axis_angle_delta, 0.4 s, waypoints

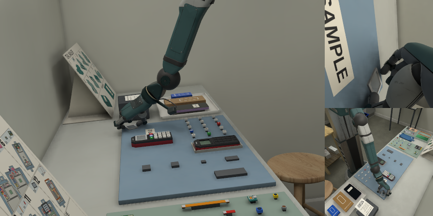R 688 -184 812, 25 -55 -79, 91 40 1, 24, tips 16 19 106, 16 74 108, 6 43 74. Camera 462 1191 1249, 8 -96 -26, -99 -5 -9

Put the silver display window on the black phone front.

position: 0.0 0.0 -0.1; rotation: -0.66 0.47 -0.59 0.2; gripper: 1.8; thumb: 0.1 0.4 0.0; index: 0.1 -0.5 0.0; middle: 0.0 0.0 -0.1
